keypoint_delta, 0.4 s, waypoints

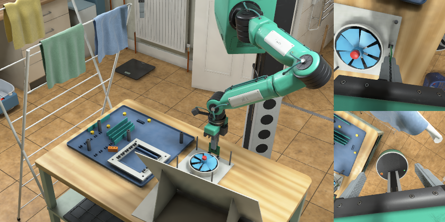R -110 721 1817, 0 100 0, -6 0 100, 110. L 199 1092 1305, 0 100 0, 58 0 81, 2. Base. Camera 2018, 0 58 82, 100 -1 0

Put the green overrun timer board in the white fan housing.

R500500500 L500503500497500496502500503 B500500500
